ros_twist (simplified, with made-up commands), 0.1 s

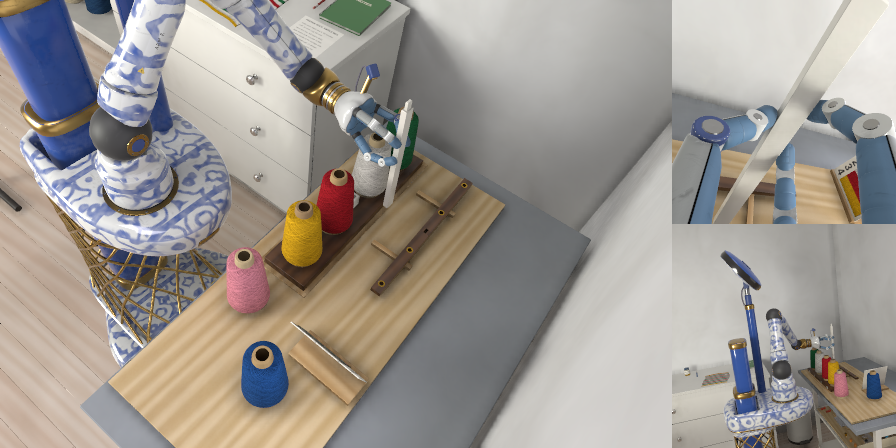R 479 324 1086, 100 -7 -2, -7 -99 -12, 32, tips 0 -14 147, 22 15 147, -26 17 147. Base. Camera 797 -308 1794, -33 47 -82, 75 66 8

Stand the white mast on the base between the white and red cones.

twist: {linear: {x: -0.201, y: -0.009, z: 0.003}, angular: {x: -0.15, y: -0.02, z: 0.19}}
gripper: {position: 0.017}
thumb: {thumb_x: 0.000, thumb_y: 0.000, thumb_z: 0.000}
index: {index_x: 0.000, index_y: 0.000, index_z: 0.000}
middle: {middle_x: 0.000, middle_y: 0.000, middle_z: 0.000}
cmd_vel: {linear: {x: 0.000, y: 0.000}, angular: {z: 0.00}}
